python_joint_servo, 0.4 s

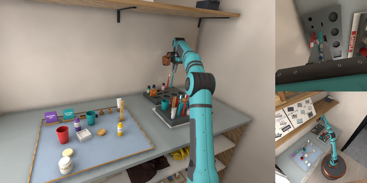R joints 27 30 50 0 99 -121, 843 -394 216, 0 0 -100, -100 -7 0, 13. Camera -88 405 557, 81 -41 -42, -43 -90 5
arm.servo_j([0.467, 0.526, 0.881, 0.003, 1.729, -2.111])
arm.gripper.move(0.013)

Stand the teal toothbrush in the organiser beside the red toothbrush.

arm.servo_j([0.474, 0.645, 0.708, 0.002, 1.785, -2.127])
arm.gripper.move(0.010)
